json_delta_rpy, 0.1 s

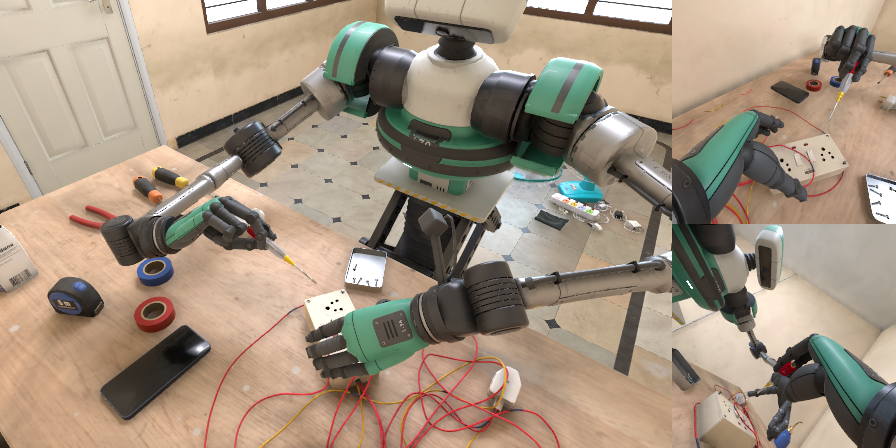R 502 -71 153, -31 88 -37, -47 20 86, 0, tips 23 42 122, 25 57 126, 4 47 121, -10 41 57, -19 34 62. L 508 103 87, -28 -49 -82, -87 49 0, 96, tips 15 11 123, 21 -104 125, 4 -104 125, -12 -105 121, -28 -103 103. Camera 804 295 562, -62 -47 -63, -61 79 1

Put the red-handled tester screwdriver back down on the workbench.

{"left": {"grip": 0.93, "index": {"index_x": -2.0, "index_y": -1.0, "index_z": 0.0}, "middle": {"middle_x": 0.0, "middle_y": 20.0, "middle_z": -5.0}, "ring": {"ring_x": 0.0, "ring_y": 17.0, "ring_z": 0.0}, "little": {"little_x": 0.8, "little_y": 7.7, "little_z": 4.6}}}
